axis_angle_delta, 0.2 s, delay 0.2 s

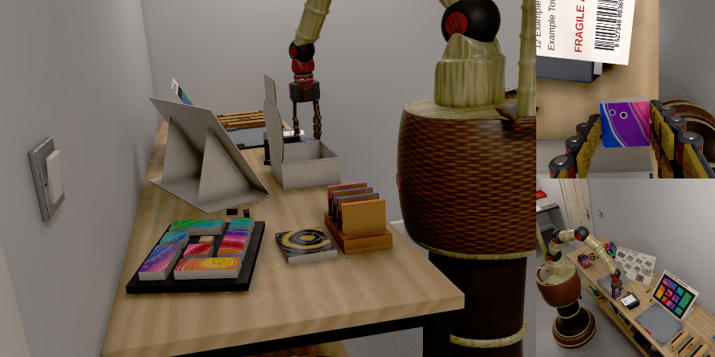R 416 -424 923, 0 -1 -100, -98 -20 1, 49. Base. Camera 451 1271 1307, 6 -95 -29, -100 -4 -8

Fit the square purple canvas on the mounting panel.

position: 0.1 3.8 8.9; rotation: 0.01 0.04 -1.00 12.2; gripper: 4.0
base: 0.0 0.0 0.0
